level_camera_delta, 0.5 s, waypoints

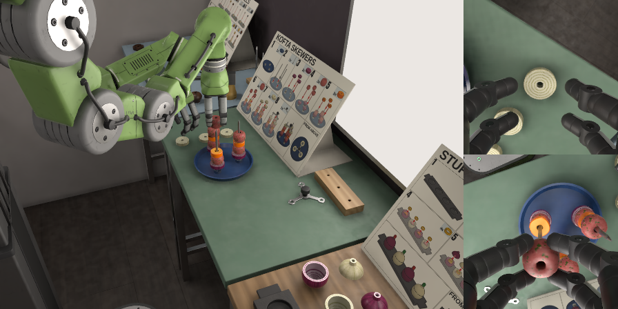R -48 612 985, 0 100 0, -8 0 100, 11, tips 18 -13 145, 18 13 145, -18 13 145, -18 -13 146. L -164 731 1140, 0 100 0, -77 -1 64, 42, tips 19 29 147, 18 -29 147, -18 -29 147, -18 29 147. Base. Camera 795, 0 59 80, 100 1 0

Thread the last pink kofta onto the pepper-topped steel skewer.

R500524499500500499489t500506497i501492497m501490496r501508497 L501541500500500500501t500500500i500500500m500500500r500500500 B500500500
